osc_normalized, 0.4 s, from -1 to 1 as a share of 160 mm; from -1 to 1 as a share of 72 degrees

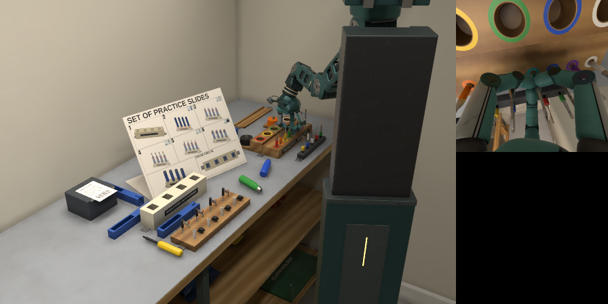R 550 181 58, 8 -18 -98, 39 -90 19, 3, tips 0 -3 139, 12 7 137, -11 7 137. Base. Camera -1316 272 922, 88 8 -46, 8 -100 -2

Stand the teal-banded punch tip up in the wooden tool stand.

[-0.001, 0.000, -0.009, 0.000, 0.000, 0.000, 1.00, 0.000, -0.031, 0.021, 0.075, 0.025, 0.061, -0.075, 0.025, 0.062, 0.000, 0.000, 0.000]
